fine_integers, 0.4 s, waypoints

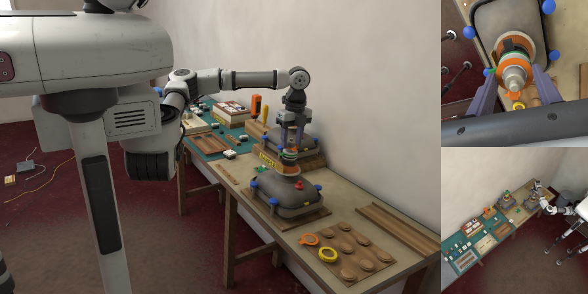R 753 132 1027, 0 -2 -100, 100 -4 0, 49. Base. Camera 92 -627 1470, 41 80 -43, 89 -45 2
75290,13234,102659,22560,21654,-231,4913,0,0,0

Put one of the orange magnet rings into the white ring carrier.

75281,13227,102236,19286,24583,-202,3776,1,9,0
